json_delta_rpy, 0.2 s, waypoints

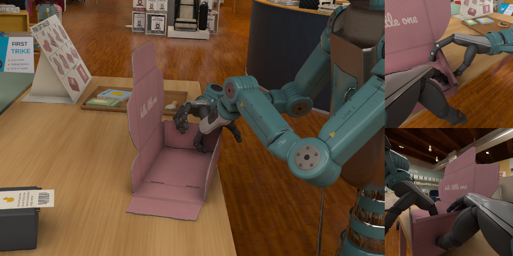R 511 -98 842, -7 83 -56, 80 38 47, 62, tips 12 7 124, 21 86 125, 2 82 126. L 439 -79 820, -37 -47 -81, -93 16 33, 89, tips 15 3 124, 18 -106 123, 4 -96 125. Base. Camera 578 1314 1310, -4 -95 -31, -100 2 6

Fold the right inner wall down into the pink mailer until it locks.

{"right": {"position": {"x": 0.5, "y": 4.7, "z": 6.2}, "rotation": {"roll": 1.0, "pitch": -0.3, "yaw": -0.4}, "grip": 0.52, "thumb": {"thumb_x": 9.9, "thumb_y": 10.5, "thumb_z": 0.3}, "index": {"index_x": 0.0, "index_y": 0.2, "index_z": 0.0}, "middle": {"middle_x": 1.1, "middle_y": 4.1, "middle_z": 0.1}}, "left": {"position": {"x": -6.1, "y": -3.9, "z": -8.0}, "rotation": {"roll": 2.1, "pitch": 3.9, "yaw": 1.9}, "grip": 0.92, "thumb": {"thumb_x": 0.0, "thumb_y": -0.1, "thumb_z": 0.0}, "index": {"index_x": 6.9, "index_y": 2.1, "index_z": 0.5}, "middle": {"middle_x": 0.2, "middle_y": -1.0, "middle_z": -0.2}}, "base": {"forward": -0.1, "left": -0.1, "turn_left": 0.0}}
